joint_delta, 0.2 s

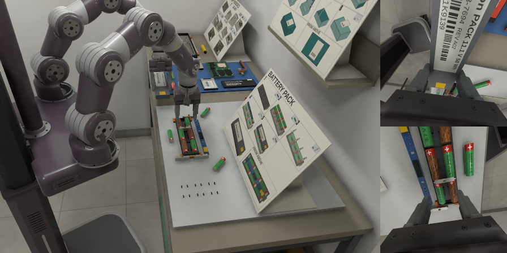R joints -15 21 36 83 3 38 -52, 460 -73 66, 2 4 -100, -90 43 0, 59. L joints 2 32 23 82 22 55 -132, 472 133 87, -15 -31 -94, 90 -43 0, 59. Torso joints 687. Base. Camera -123 -879 781, 48 63 -61, 82 -58 4

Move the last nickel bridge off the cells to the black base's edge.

R508492518525475483512500 L500500500500499500501490 B500500500
